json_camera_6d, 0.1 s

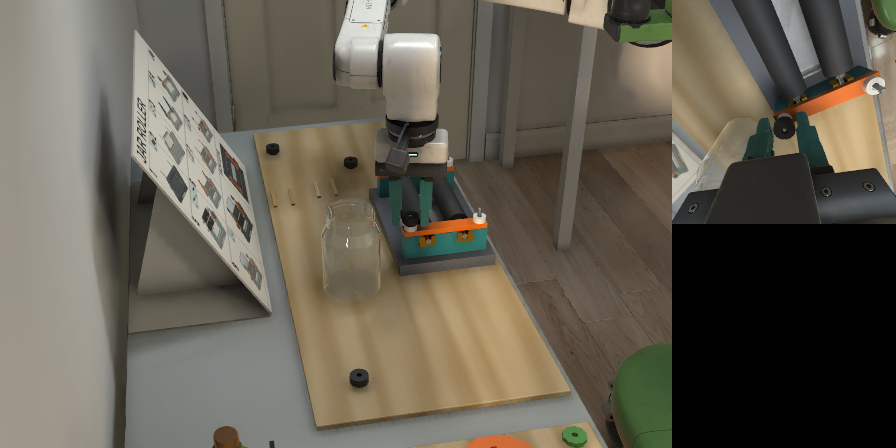R 103 -14 1325, 3 84 54, 100 2 -9, 29. Base. Camera 796, -3 -84 -54
{"arm": {"position": [0.103, -0.014, 1.325], "rotation": [0.086, -0.536, 0.840, 0.996, 0.023, -0.088], "gripper": 0.029}, "base": [0.000, 0.000, 0.000]}

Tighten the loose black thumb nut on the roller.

{"arm": {"position": [0.104, -0.013, 1.325], "rotation": [-0.399, -0.483, 0.779, 0.916, -0.235, 0.324], "gripper": 0.029}, "base": [0.000, 0.000, 0.000]}
